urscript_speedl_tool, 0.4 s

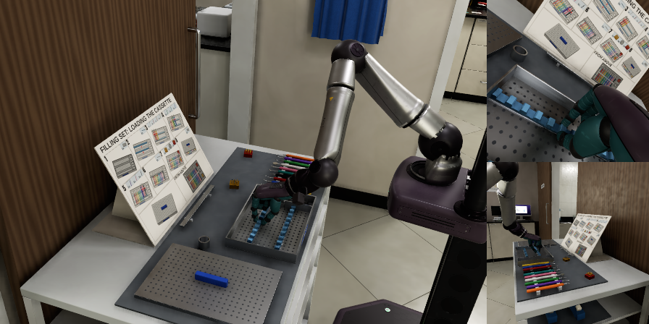R 83 755 1044, -19 98 5, -91 -20 35, 1, tips 15 35 124, 16 56 126, 6 45 63, -10 43 56, -22 42 51. Base. Camera 1646, 2 48 88, 100 -5 0

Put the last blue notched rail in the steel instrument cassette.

speedl(in_tool([0.000, 0.004, 0.003, 0.14, -0.01, 0.01]), a=5)
rq_move(255)
set_thumb([0.000, 0.000, 0.000])
set_index([0.000, 0.000, 0.000])
set_middle([0.000, 0.000, 0.000])
set_ring([0.000, 0.000, 0.000])
set_little([0.000, 0.000, 0.000])
set_base([0.000, 0.000, 0.000])
